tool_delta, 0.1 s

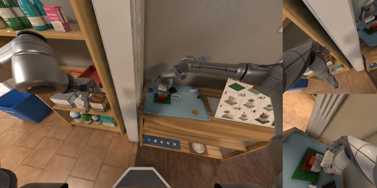R 162 466 536, 1 100 1, -94 0 35, 57, tips 13 15 134, 25 88 135, 7 88 135, -12 46 60. L -225 334 296, 0 100 0, 0 0 -100, 104, tips 9 10 133, 25 -112 135, 6 -113 135, -11 -113 131. Base. Camera 564, 0 71 70, 100 0 0

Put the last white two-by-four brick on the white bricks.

R517490505500501479485t503545486i498476496m499477494r500500500 L500500500500500500500 B500500500
